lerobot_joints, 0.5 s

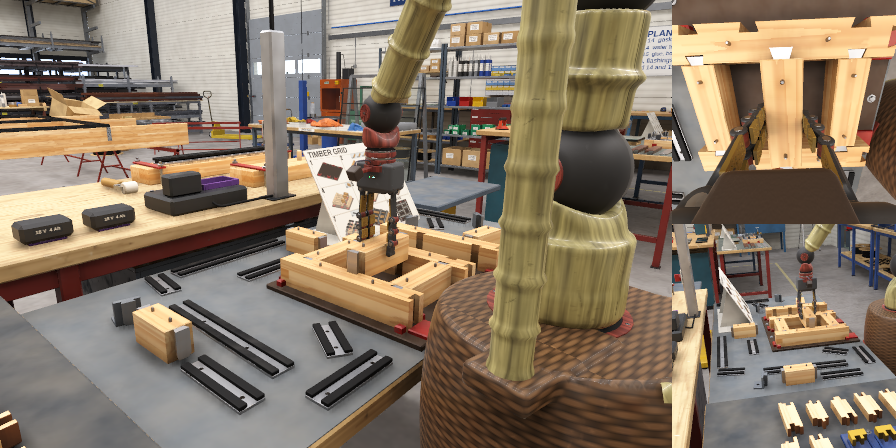R joints 7 -3 43 105 0 35 71, 468 -51 113, 0 0 -100, -97 -23 0, 49. Torso joints 208. Base. Camera -278 592 436, 78 -56 -27, -58 -82 0
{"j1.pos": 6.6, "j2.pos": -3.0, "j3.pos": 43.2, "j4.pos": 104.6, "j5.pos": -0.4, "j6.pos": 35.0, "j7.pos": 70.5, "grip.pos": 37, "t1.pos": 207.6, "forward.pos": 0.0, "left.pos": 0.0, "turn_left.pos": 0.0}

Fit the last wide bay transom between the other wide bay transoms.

{"j1.pos": 6.5, "j2.pos": -1.4, "j3.pos": 44.6, "j4.pos": 104.2, "j5.pos": -0.2, "j6.pos": 32.5, "j7.pos": 70.4, "grip.pos": 28, "t1.pos": 207.7, "forward.pos": 0.1, "left.pos": 0.1, "turn_left.pos": 0.0}
